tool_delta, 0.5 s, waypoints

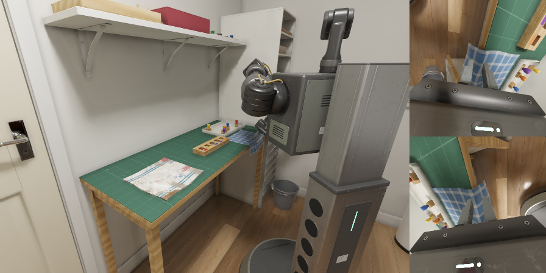R 444 441 1332, -40 87 27, 72 49 -49, 22. L 321 440 1155, -40 87 28, -72 -49 49, 22. Base. Camera 1263, 0 34 94, 100 0 0

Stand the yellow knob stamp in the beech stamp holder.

R489483447495505510523 L508536458505495509500 B500500500
